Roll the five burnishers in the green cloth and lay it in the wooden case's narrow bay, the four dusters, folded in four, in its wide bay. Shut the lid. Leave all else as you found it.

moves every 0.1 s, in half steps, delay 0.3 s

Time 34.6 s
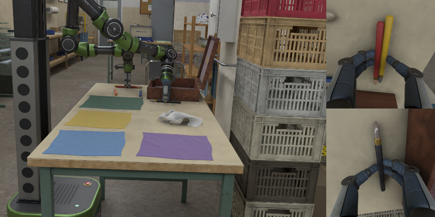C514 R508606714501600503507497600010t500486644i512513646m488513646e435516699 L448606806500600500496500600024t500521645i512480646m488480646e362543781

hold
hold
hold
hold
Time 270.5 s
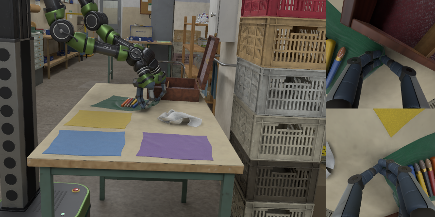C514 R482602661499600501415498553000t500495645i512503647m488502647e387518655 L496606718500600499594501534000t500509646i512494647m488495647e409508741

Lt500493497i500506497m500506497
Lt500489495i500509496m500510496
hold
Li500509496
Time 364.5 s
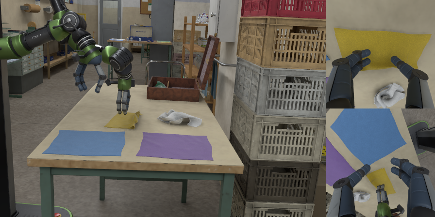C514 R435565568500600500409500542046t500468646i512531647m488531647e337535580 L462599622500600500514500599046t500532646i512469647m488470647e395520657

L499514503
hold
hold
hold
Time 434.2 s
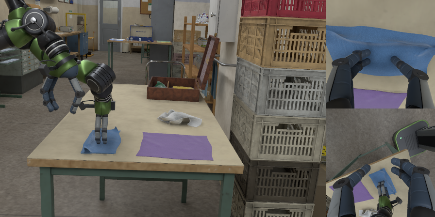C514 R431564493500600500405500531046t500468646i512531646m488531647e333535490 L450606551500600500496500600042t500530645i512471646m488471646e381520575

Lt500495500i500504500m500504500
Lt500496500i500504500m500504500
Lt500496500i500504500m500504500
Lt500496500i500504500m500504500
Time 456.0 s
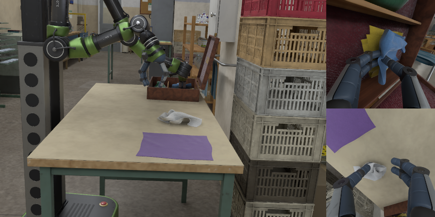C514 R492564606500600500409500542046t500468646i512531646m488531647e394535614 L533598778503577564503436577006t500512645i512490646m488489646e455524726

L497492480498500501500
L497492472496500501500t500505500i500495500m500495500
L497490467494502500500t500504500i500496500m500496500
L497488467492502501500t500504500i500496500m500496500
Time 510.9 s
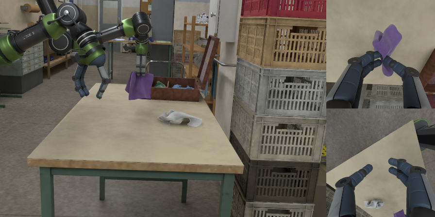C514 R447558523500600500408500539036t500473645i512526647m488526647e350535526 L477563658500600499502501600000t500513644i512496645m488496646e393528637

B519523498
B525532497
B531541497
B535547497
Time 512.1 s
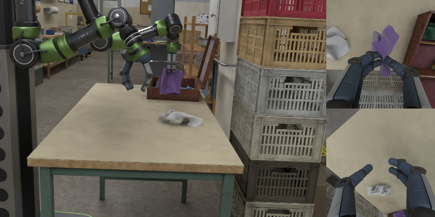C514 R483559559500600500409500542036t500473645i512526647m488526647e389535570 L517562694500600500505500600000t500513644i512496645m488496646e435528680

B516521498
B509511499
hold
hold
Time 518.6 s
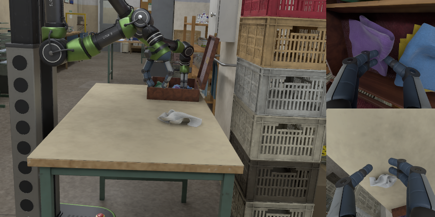C514 R496559574500600500410500543036t500473645i512526647m488526647e400535583 L534600764498594466506534594019t500518646i512483647m488483647e464513724

L497458499519498500500t500504500i500496500m500496500
L497452497521498499500t500505500i500496500m500495500
L497448497523500499500i500497500
L492446490521504499500
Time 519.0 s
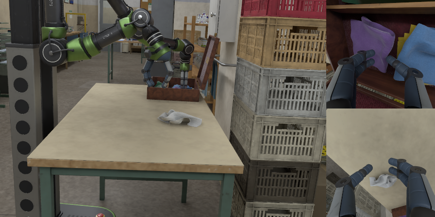C514 R496559574500600500410500543036t500473645i512526647m488526647e400535583 L534595765498596471505529596028t500523646i512478646m488478647e461516721

L487444481521510499500i500498500
L479442469520512497500
L472444461520514497500t500501500m500499500
L468448456518512498500
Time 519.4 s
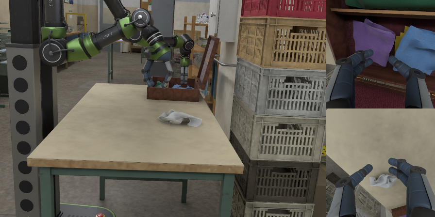C514 R496559574500600500410500543036t500473645i512526647m488526647e400535583 L534587764499599483507517598034t500526646i512475647m488475647e456521716

L472456461516510499500
L480470471
L488484485506504500500
hold
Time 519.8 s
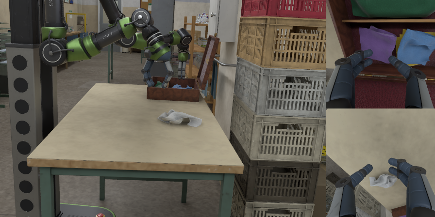C514 R496559574500600500410500543036t500473645i512526647m488526647e400535583 L529579758500600494514506599036t500527646i512474647m488474647e448527709

hold
hold
hold
L498494482500506500500
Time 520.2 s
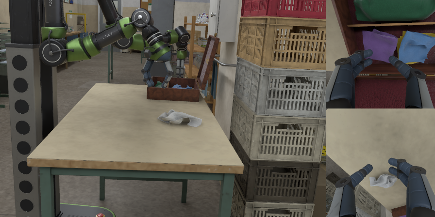C514 R496559574500600500410500543036t500473645i512526647m488526647e400535583 L528577756500600497516503599036t500527646i512474647m488474647e446528707

L500490464500514500500
L502488444499522498500
L501484430501526497500
L501484417502530499500
L501482409502534499500
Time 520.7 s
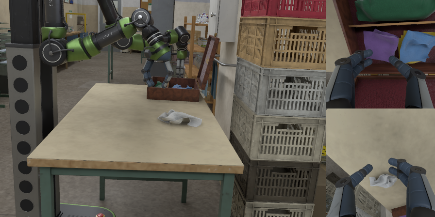C514 R496559574500600500410500543036t500473645i512526647m488526647e400535583 L528576753500600497520503598036t500527646i512474647m488474647e445528705

L500482403502538499500
L501480398502540499500
L502480394502542499500
L500482390500542500500
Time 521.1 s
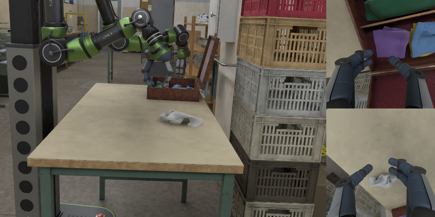C514 R496559574500600500410500543036t500473645i512526647m488526647e400535583 L529574740500600498536502593036t500527646i512474647m488474647e440531700

L500484390499542498500
L498486391499542498500
L500488396501540497500
L499492399502538499500
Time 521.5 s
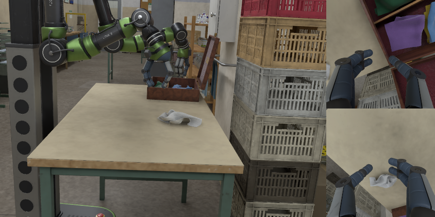C514 R496559574500600500410500543036t500473645i512526647m488526647e400535583 L529571723500600499557501582036t500527646i512474647m488474647e435532696

R501500504 L498496401500536500500
R505502509500498500500 L497496404500536500500
R512506517500496500500 L494498403498536501500
R519508525500494500500 L492498401498538501500
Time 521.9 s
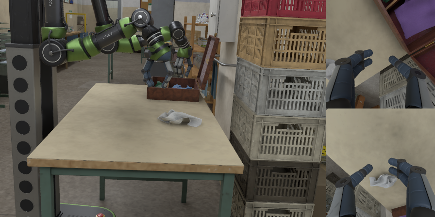C514 R496559574500600500410500543036t500473645i512526647m488526647e400535583 L529569707500600500574500568036t500527646i512474647m488474647e432533693

R528512533500492500500 L490498398497538499500
R533516540500490500500 L490498398499538498500
R537518547499490498500 L490500396499538498500
R541520552499488498500 L490500398500538500500
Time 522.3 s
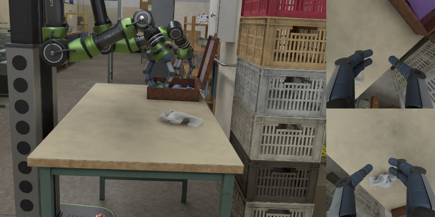C514 R499560576500600500409499541036t500473645i512526647m488526647e403535583 L528569691500600500586500551036t500527646i512474647m488474647e429534690

R544520555501488497500 L489498400498536501500
R546520554502488499500 L490498402498536501500
R546520554500488500500 L488498409498534501500
R543520553500488500500 L488498415500532500500
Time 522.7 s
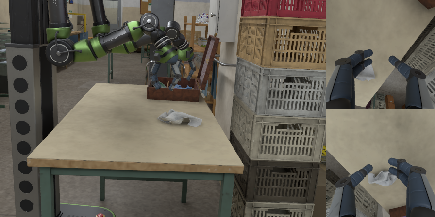C514 R505563584500600500406500535036t500473645i512526647m488526647e408535583 L527569674500600500595500532036t500527646i512474647m488474647e428534688

R541520552500488500500 L489498424500528500500
R537518547501488497500 L489498432499524498500
R533514540501490497500 L491498442497520499500
R526510533501492497500 L493498454498516501500
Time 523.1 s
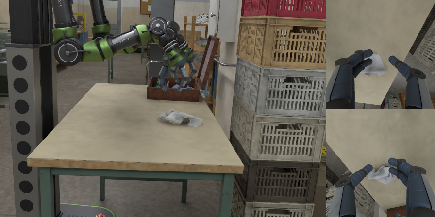C514 R513567592499600500404500529036t500473645i512526647m488526647e415534585 L525569659500600500599500514036t500527646i512474647m488474647e429533686

R516506522 L494498470
R508504512500498500500 L495500485500506500500
hold
hold
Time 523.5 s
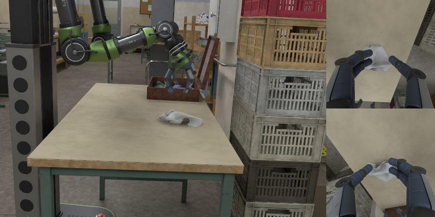C514 R518569598500600500403500524036t500473645i512526647m488526647e419533586 L524569650500600500600500503036t500527646i512474647m488474647e430533685

hold
L498498501
hold
L499498503
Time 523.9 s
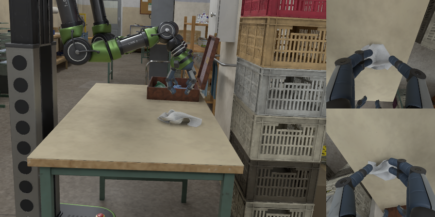C514 R519570599500600500403500523036t500473645i512526647m488526647e420533586 L524569649500600500600500501036t500527646i512474647m488474647e430533685

hold
L499500503
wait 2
R513508506500502500500t500501500m500499500 L499500503t500499500m500501500
R527520512500506500500i500499500 L499500504500498500500i500501500
R544534519500510500500t500504499i500496499m500497499 L500502506
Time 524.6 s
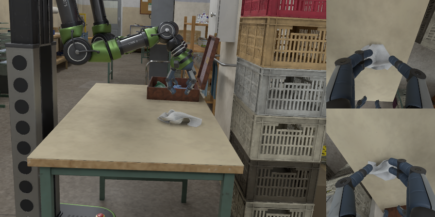C514 R519570599500600500403500523036t500473645i512526647m488526647e420533586 L524569649500600500600500501036t500527646i512474647m488474647e430533685

R555542524500512500500t500502500i500498500m500498500 L500502506500496500500t500499500
R560548526500514500500t500504499i500497499m500497499 L499504509500496500500
R562552527499514498500t500501500i500499500m500499500 L499504509500496500500m500501500
R560554528499514498500t500503500i500497500m500498500 L497504510500494500500i500501500
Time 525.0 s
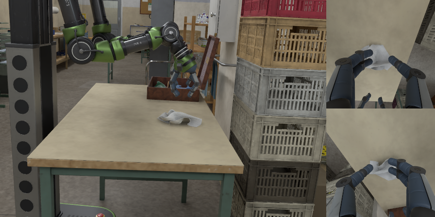C514 R525574602499600500404499528031t500475645i512523646m488524646e425532588 L524570650500600500600500502035t500526646i512475647m488475647e430533685

R558556529499514498500t500501501i500499501 L497504510t500499500
R553556526499512498500t500502500i500498500 L498504511500494500500m500501500
R546556524501512497500t500501500i500499500m500498500 L499506511500494500500
R535552522t500504499i500497499 L499506511500494500500i500501500
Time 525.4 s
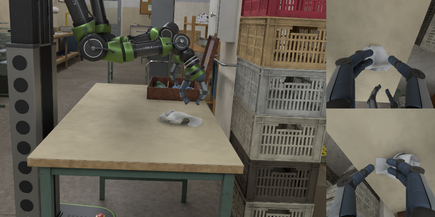C514 R536583606499600500406500535027t500478645i512522646m488522646e435529591 L524571652500600500600500505033t500526646i512475647m488475647e429533685

R525548517500506500500t500500501i500499500 L499506511500494500500t500499500
R511544513500504500500t500499500 L499506511500494500500m500501500
R503540509 L498506511500494500500
R494536508t500499500 L498506511500494500500t500496499i500503499m500503499
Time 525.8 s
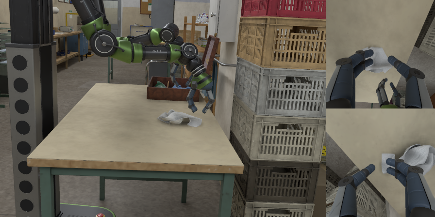C514 R542592610500600500408500540023t500480645i512520646m488520646e443525594 L524572653500600500600500508032t500525646i512476646m488476647e429533685

R491534505 L499506511500494500500t500499500i500501500m500501500
R489530506 L499504511500494500500t500496499i500503499m500503499
R487528505 L499504511500494500500t500501500i500499500m500499500
R487522506 L499504511i500500501m500500501
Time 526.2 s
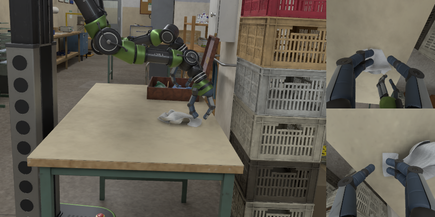C514 R543599611500600500409500541025t500478645i512520646m488520646e445523595 L525573655500600500599500511028t500522645i512478646m488478646e429533686

R485518505 L499504509500496500500t500501501i500499501m500499501
R485514505 L499504509500496500500t500496500i500502500m500502500
R485512505 L498504507500496500500t500501500i500501500m500501500
R487510505 L498502505500496500500t500500501i500501500m500501500
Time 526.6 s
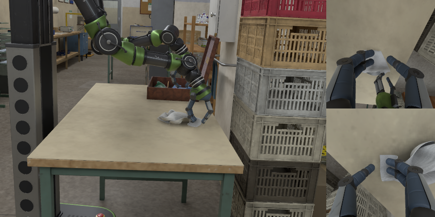C514 R541603612500600500409500541025t500478645i512520646m488520646e445524595 L525574657500600500599500514028t500523645i512478647m488478647e428533686

R489506504 L499502504t500501500
R491502503 L499500503
R494500502
hold
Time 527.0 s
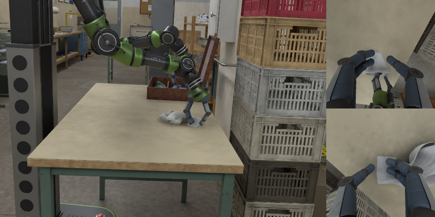C514 R539605613500600500409500541025t500478645i512520646m488520646e444524596 L525575658499600500599501516027t500522646i512479647m488479647e428534686

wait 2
R498500501
R497502499
R497504499
R497506499
R498506501
